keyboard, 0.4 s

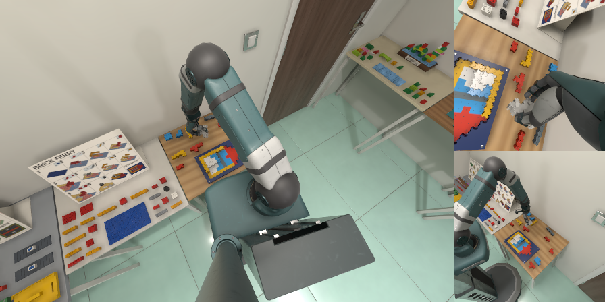R -140 804 488, 53 84 13, -84 54 0, 39, tips 17 18 125, 21 72 126, 4 71 126. Base. Camera 994, 0 91 42, 100 0 0

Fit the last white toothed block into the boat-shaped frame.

> d22 f1 s50 k11 q38 l9 x15
